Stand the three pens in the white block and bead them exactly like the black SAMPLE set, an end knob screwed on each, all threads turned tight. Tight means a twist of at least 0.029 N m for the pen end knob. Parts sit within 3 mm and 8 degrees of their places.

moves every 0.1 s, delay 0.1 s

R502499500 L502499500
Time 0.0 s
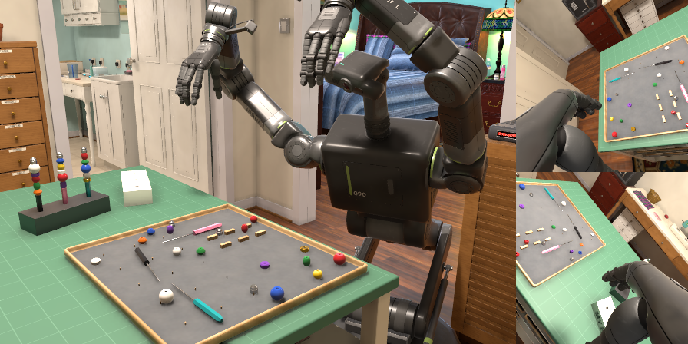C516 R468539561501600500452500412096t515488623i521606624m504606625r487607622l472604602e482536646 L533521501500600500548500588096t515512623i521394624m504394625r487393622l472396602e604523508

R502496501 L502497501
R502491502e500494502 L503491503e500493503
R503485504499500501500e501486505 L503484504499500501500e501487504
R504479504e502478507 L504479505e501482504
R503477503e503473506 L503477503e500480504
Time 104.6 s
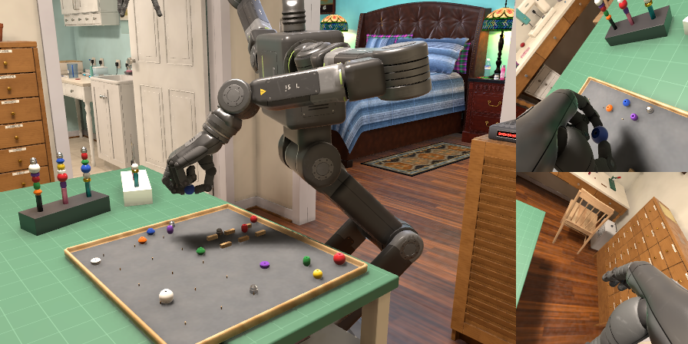C516 R405484668500600499404499473096t515488623i521606624m504606625r487607622l472604602e486467718 L464578491500600500599500516007t518469606i518438608m507455563r490457556l478458551e561518473

L470488543500507500500
L471488543500507500500
L471488543500507500500e450510497
L472488543500506500500
L472488542500506500500
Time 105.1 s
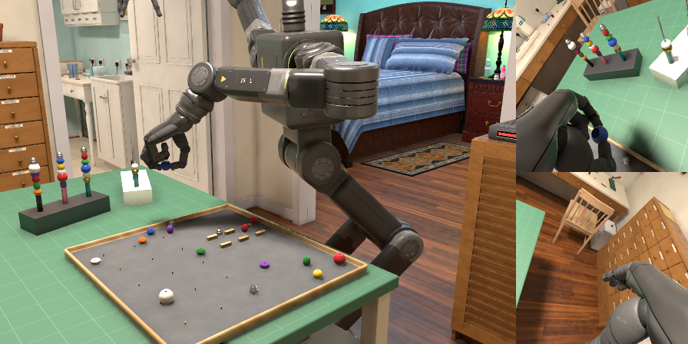C516 R405484668500600499404499473096t515488623i521606624m504606625r487607622l472604602e486467718 L448572513500600499600500503007t518469606i518438608m507455563r490457556l478458551e535525470

L471488543500506500500
L471488542500506500500
L472489543500505500500
L472489542500505501500e450499519
L474490540500505501500e455497520
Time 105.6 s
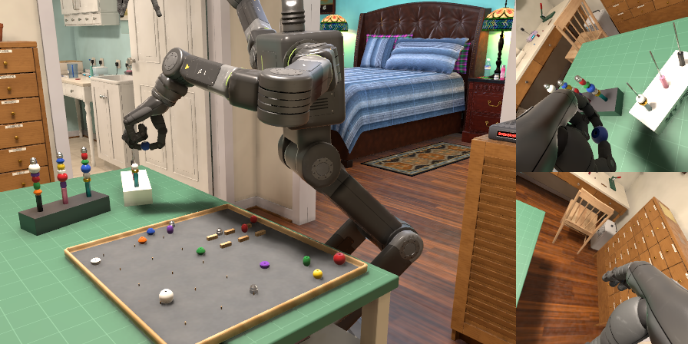C516 R404484668500600499404499473096t515488623i521606624m504606625r487607622l472604602e486467718 L432566535501600499600499493007t518469606i518438608m507455563r490457556l478458551e506527476

L478493534e463498519
L485496524500502500500
L491497514
L496499506
L499499502501500501500
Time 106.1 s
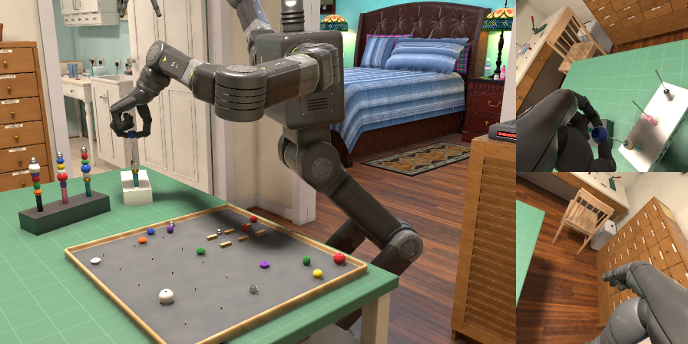C516 R404484669500600499404500473096t515488623i521606624m504606625r487607622l472604602e486467718 L422563549501600499599499488007t518469606i518438608m507455563r490457556l478458551e493527483

hold
hold
hold
L501499499
L502499498
L503499498
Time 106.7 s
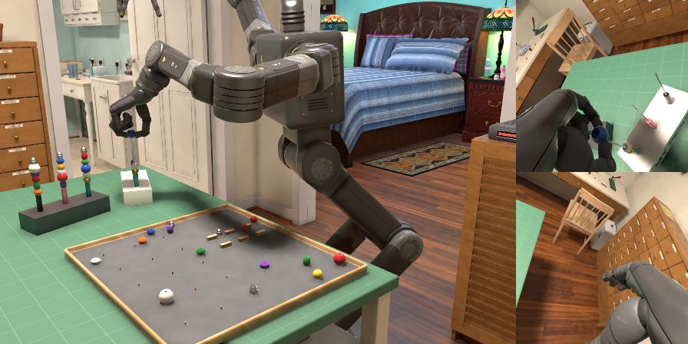C516 R404484669500600499404500473096t515488623i521606624m504606625r487607622l472604602e486467718 L422563549500600500599500488007t518469606i518438608m507455563r490457556l478458551e494527483

hold
hold
L501500499
hold
hold
L501501499
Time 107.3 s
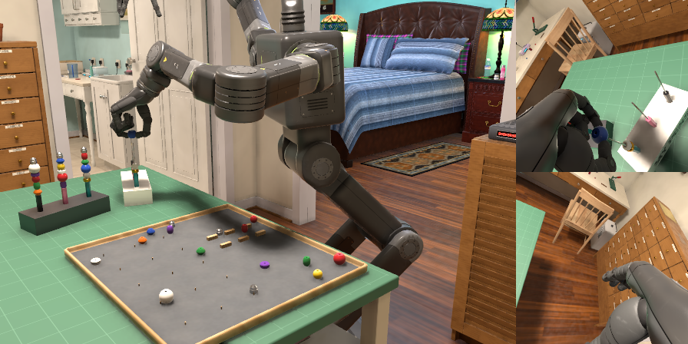C516 R404484669500600499404500473096t515488623i521606624m504606625r487607622l472604602e486467718 L423563548500600500599500488007t518469606i518438608m507455563r490457556l478458551e494527482

L502503499
L502505499
L501505499
L501504499
L501504499
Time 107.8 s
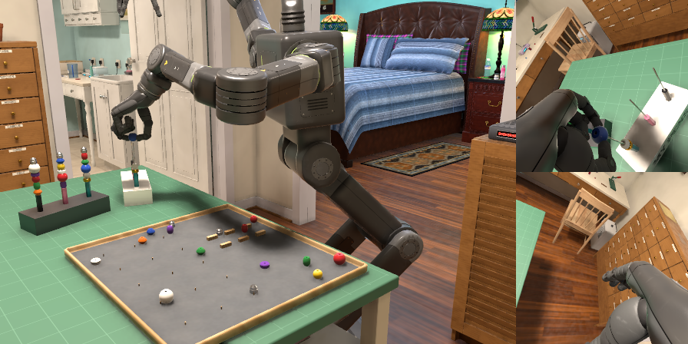C516 R404484668500600499404500473096t515488623i521606624m504606625r487607622l472604602e486467718 L423566548500600500599500488007t518469606i518438608m507455563r490457556l478458551e495528482

L501504499
L500504500
L500503500
hold
hold
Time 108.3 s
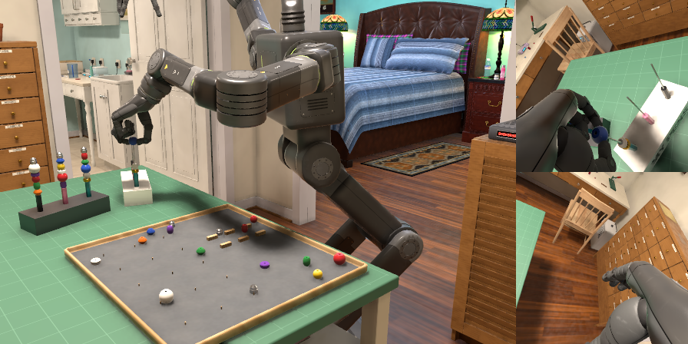C516 R404484668500600499404500473096t515488623i521606624m504606625r487607622l472604602e486467718 L423568548500600500599500488007t518469606i518438608m507455563r490457556l478458551e495529482

hold
L501507499
L501516499
L501523500
L501524500
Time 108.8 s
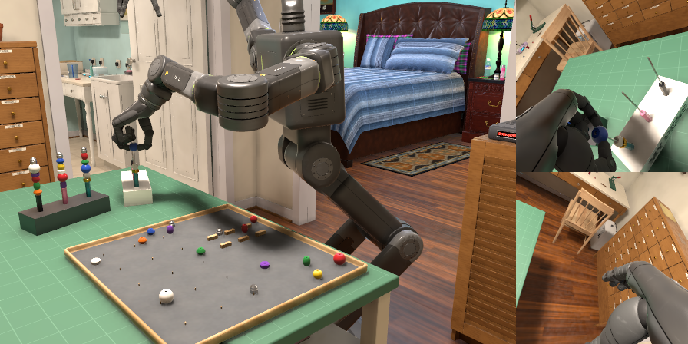C516 R404484669500600499404500473096t515488623i521606624m504606625r487607622l472604602e486467718 L423572548500600500599500488007t518469606i518438608m507455563r490457556l478458551e495531482

L501519500
L501511499
L501504500
hold
hold
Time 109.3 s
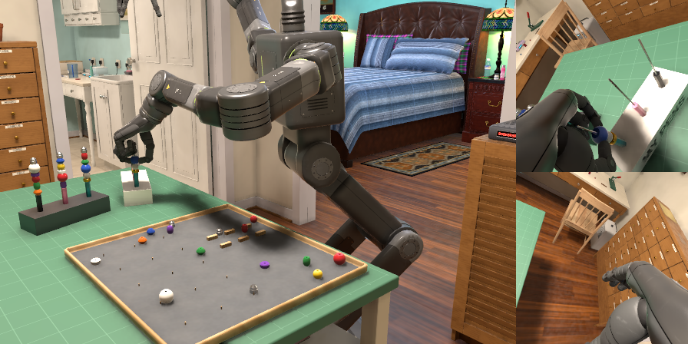C516 R404484669500600499404500473096t515488623i521606624m504606625r487607622l472604602e486467718 L423580548500600500599500488007t518469606i518438608m507455563r490457556l478458551e496535482

hold
Lt499499500i500503499
Lt501500500i500501500
Lt500501500i500499500
Lt500502500i500498500
Lt499503499i500498499
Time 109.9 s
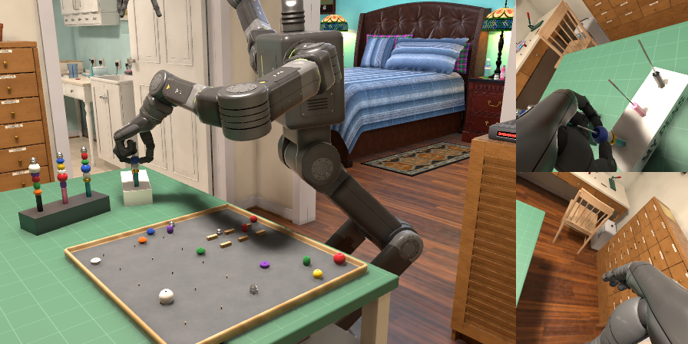C516 R404484669500600499404500473096t515488623i521606624m504606625r487607622l472604602e486467718 L423580548500600500599500488010t518470607i518436608m507455563r490457556l478458551e496535483

Lt500503499i500497499
Lt499504500i499495500m500501504r500502504l500501503
Lm500502507
Lm500502507r500502507l501502506
Lm500500506l500501503
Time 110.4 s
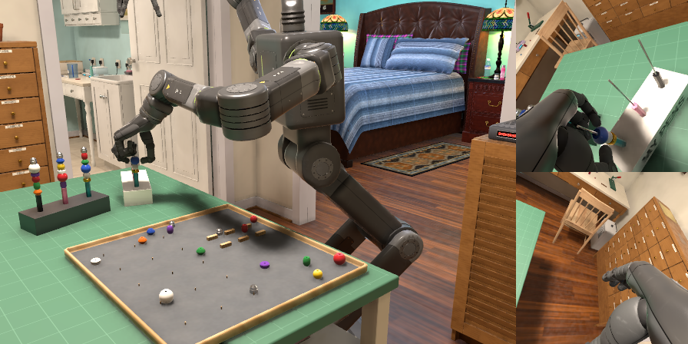C516 R404484669500600499404500473096t515488623i521606624m504606625r487607622l472604602e486467718 L423580548500600500599500488016t517475606i517431608m507457568r490459559l478459553e496535482

Lm500499504l500500503
Lm500499503r500500502l500500502
L501495499r500500502
L501488499r500500502
L500478499m500500501r500500502l500500501e497487500
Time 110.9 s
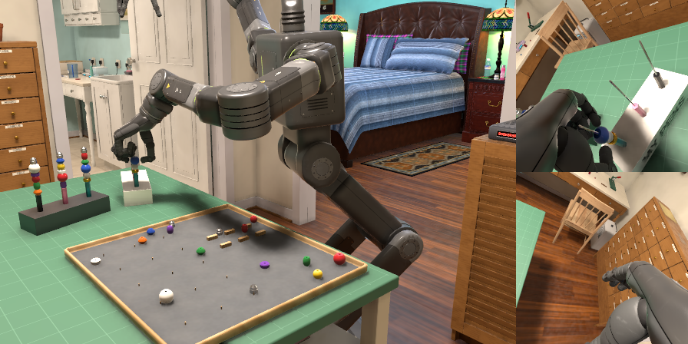C516 R404484668500600499404500473096t515488623i521606624m504606625r487607622l472604602e486467718 L423577548500600500599500488017t517475607i517431608m506456574r490459565l478460558e496534482

L500468500e496481499
L505464492
L513467480l501501501
L519476467500498499500
L524489459
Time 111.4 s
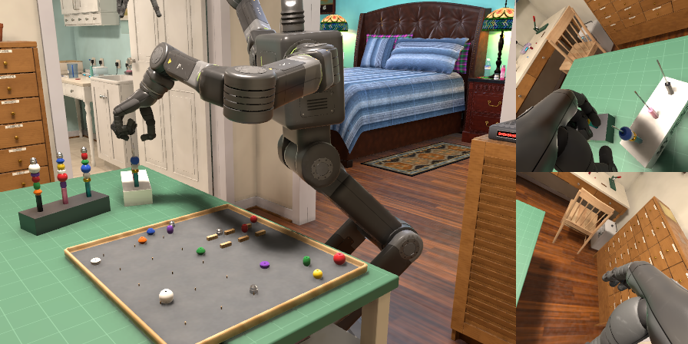C516 R404484669500600499404500473096t515488623i521606624m504606625r487607622l472604602e486467718 L427562541500600500599500489017t517475607i517431608m506456574r490459566l479461559e502526478

L527501455500498500500
L527509455500497500500
L525514457500497500500
L524518458500497500500
L524521459500497500500
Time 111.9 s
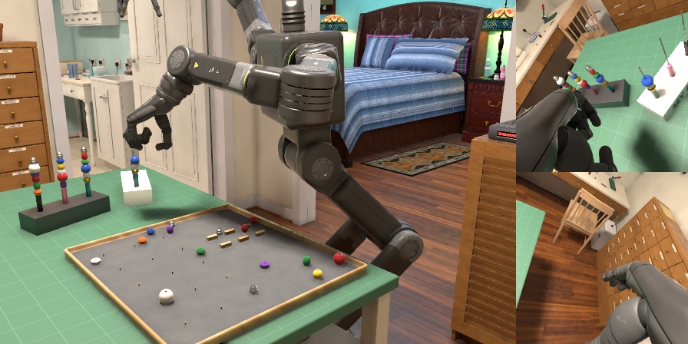C516 R404484668500600499404499473096t515488623i521606624m504606625r487607622l472604602e486467718 L440566521500600500600500493017t517475607i517431608m506456574r490459566l479461559e524526471

L524523459500496499500
L523524460500496499500
L523525460500497500500
L523525461500497500500
L523525460500496500500
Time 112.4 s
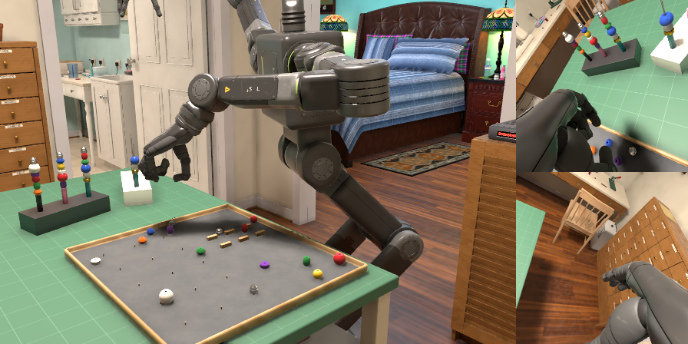C516 R405484668500600499404499473096t515488623i521606624m504606625r487607622l472604602e486467718 L455580498500600500600500500017t517475607i517431608m506456574r490459566l479461559e552522471

L523525460500496500500
L522525461500497500500
L522524461500498500500
L523523460500497500500
L521518463e513496504
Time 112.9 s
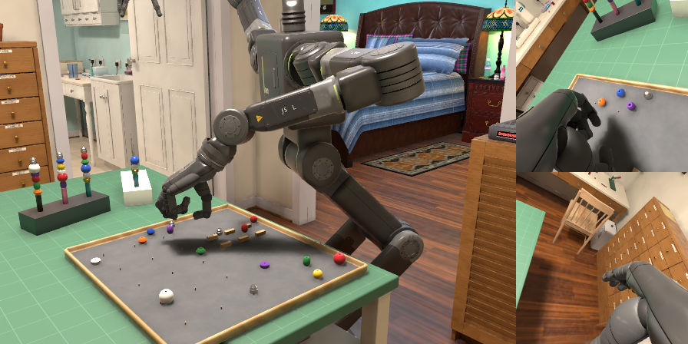C516 R405484668500600499404499473096t515488623i521606624m504606625r487607622l472604602e486467718 L468593477500600500600500506017t517475607i517431608m506456574r490459566l479461559e564517474

L517513469499498500500e512498504
L512507478
L508504488
L502499494
hold
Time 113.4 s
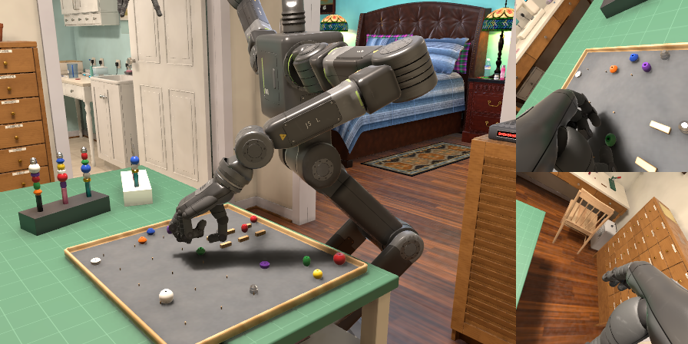C516 R405484668500600499404499473096t515488623i521606624m504606625r487607622l472604602e486467718 L474597466500600499600500508017t517475607i517431608m506456574r490459566l479461559e568516476

hold
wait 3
L498500502
hold
hold
hold
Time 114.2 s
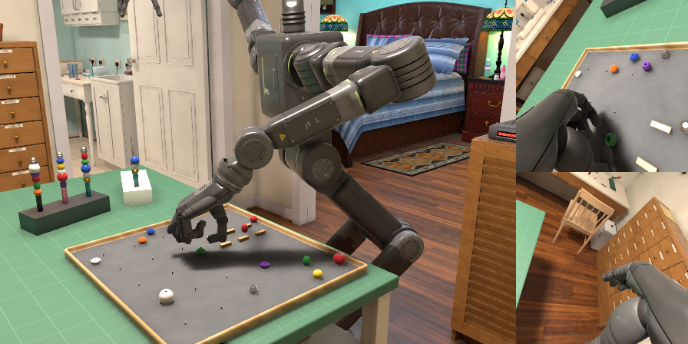C516 R405484668500600499404499473096t515488623i521606624m504606625r487607622l472604602e486467718 L474597467500600499600500508017t517475607i517431608m506456574r490459566l479461559e567516475

L499505501t500499500i500501500
L499511501t500497499i500503499m500500499r500500499l500500499
L499513500t500498500i500502500m499500500r500501500l500500501
L500511500t500498499i500502499r500500499l500499500
L500508500t501500500i500501500r499500500l500500501
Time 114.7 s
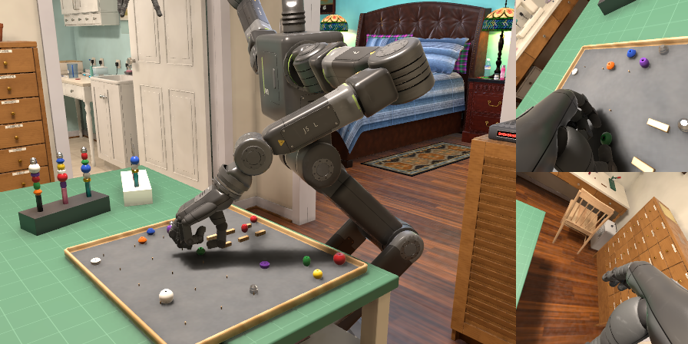C516 R405484668500600499404499473096t515488623i521606624m504606625r487607622l472604602e486467718 L474602467500600499600500507014t517473606i517433608m506456574r490460566l479461560e566517475

L500505500i500502500l500500499
L499502500t500500501i500500501m501500500l500501500
Li500499500
Lr501500500
hold
Li500499501
Lt500501500
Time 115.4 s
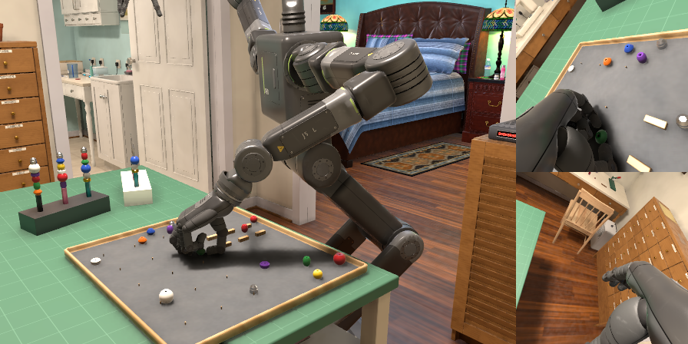C516 R405484668500600499404499473096t515488623i521606624m504606625r487607622l472604602e486467718 L474604467500600499600500508013t517473606i518433607m507457574r490460566l478461560e565517474

Lt500497500i500502501
Lt500495500i500504501
Li500505500
L500501500i500505500
Li500505500
Lt500503500i500501500
Lt500500499i500502499m500500498r500500499l500499499
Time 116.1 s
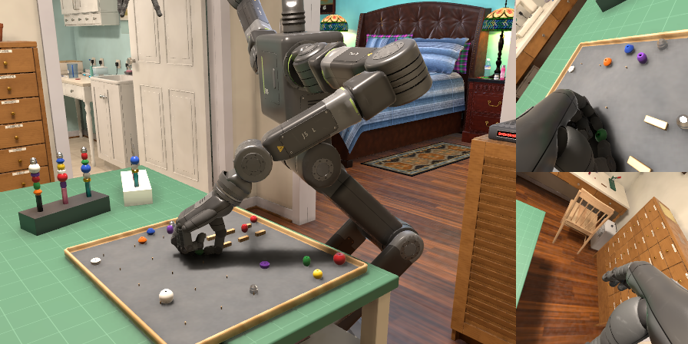C516 R405484668500600499404499473096t515488623i521606624m504606625r487607622l472604602e486467718 L473603467500600499600500508006t517469607i518439608m507457574r491460566l478461560e565517474

Lt501497498i501503498m500500497r500500497l501500497
Lm500500497l501499497
Lt500496498i500504499m500500497r500500497
Lt500496499m500500497r500500497l501499497
Lm500500497
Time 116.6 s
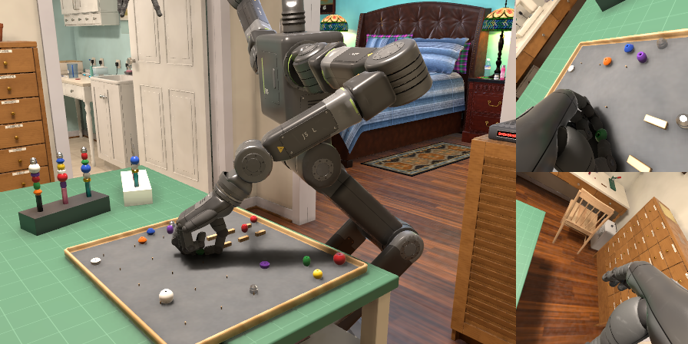C516 R405484668500600499404499473096t515488623i521606624m504606625r487607622l472604602e486467718 L474604467500600499600500508005t518468605i518440607m507456570r491460562l479460556e565517474

Li501504499m500500497r499500497l500500498
Lm500500497r499500497l500500498
L500496500i501505499m500500497l500500498
L499491501
L497484504m500499498r500499498l500499498
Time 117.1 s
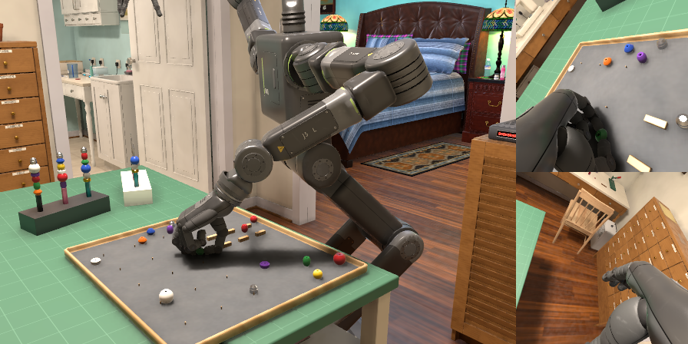C516 R405484668500600499404499473096t515488623i521606624m504606625r487607622l472604602e486467718 L474603467500600499600500508004t518467606i518440608m507456565r490460558l479460553e566517475

L494480510
L485480524
L477482538t500496498m500499499r500498499l500499499
L473483544500501500500
L473481544
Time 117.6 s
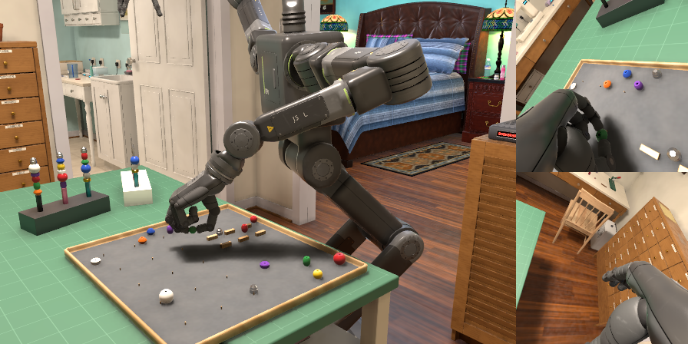C516 R405484668500600499404499473096t515488623i521606624m504606625r487607622l472604602e486467718 L467594478500600499600500507005t518467606i518440608m507455563r490458556l478458551e562518473

L473479544501501500500
L474477544
L475477543500501500500
L475477543e461509496
L474477543500501500500e456508498
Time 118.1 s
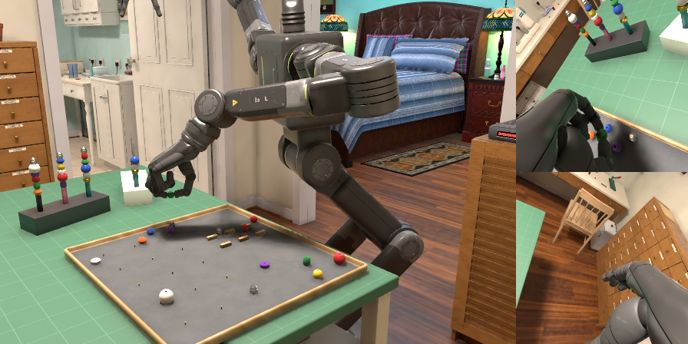C516 R405484668500600499404499473096t515488623i521606624m504606625r487607622l472604602e486467718 L452582501500600500600500506005t518467606i518440608m507455563r490458556l478458550e546525470

L474477543e451507501
L474478544500501499500e447507504
L475478543e446504508
L475479543500501500500
L474481544
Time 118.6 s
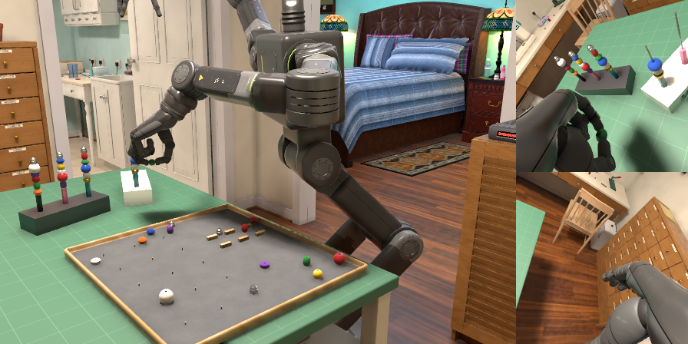C516 R404484668500600499404499473096t515488623i521606624m504606625r487607622l472604602e486467718 L438571523500600500600500505005t518467606i518440608m507455563r490458556l478458550e518527472

L474483544500501500500
L475485544
L478489539500501501500e457496523
L483494530
L491498517
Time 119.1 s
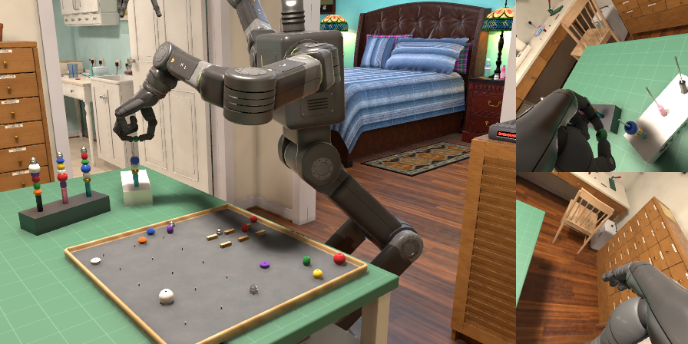C516 R404484669500600499404500473096t515488623i521606624m504606625r487607622l472604602e486467718 L424564545500600499600500503005t518467606i518440608m507455563r490458556l478458550e494527483

L496499508
L499499502
hold
hold
hold
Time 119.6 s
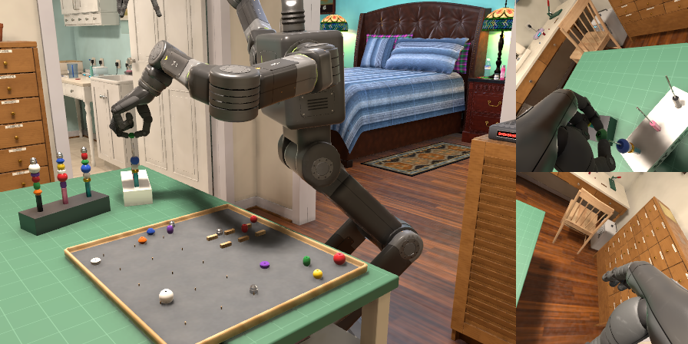C516 R404484669500600499404500473096t515488623i521606624m504606625r487607622l472604602e486467718 L422563549500600499600500503005t518467606i518440608m507455563r490458556l478458550e491527484

hold
Lt500497499i501505497
L502499499
L502499498
hold
hold
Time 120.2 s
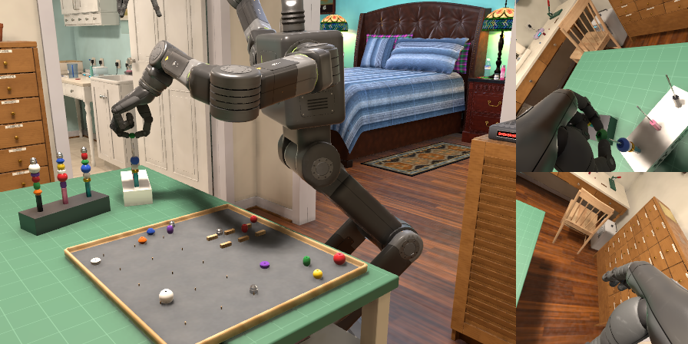C516 R404484669500600499404500473096t515488623i521606624m504606625r487607622l472604602e486467718 L423563548500600499600500503005t518468607i519440607m507455563r490458556l478458550e492527484

hold
L501501500
L501503500
L502505499
L501505499
L501504499
